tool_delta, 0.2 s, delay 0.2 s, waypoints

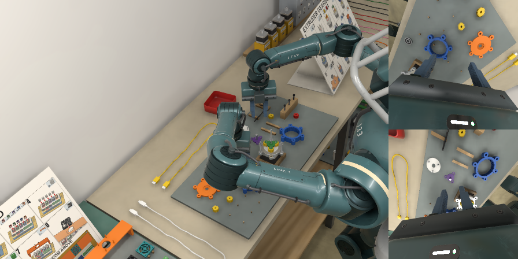R 112 1054 1206, 1 100 -1, 100 -1 -2, 29. L 11 1082 1011, 0 100 1, -99 0 17, 78. Base. Camera 1193, -7 68 73, 99 10 0

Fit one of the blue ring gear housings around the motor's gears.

R562480514501500569531 L498453553501501532500 B499500500
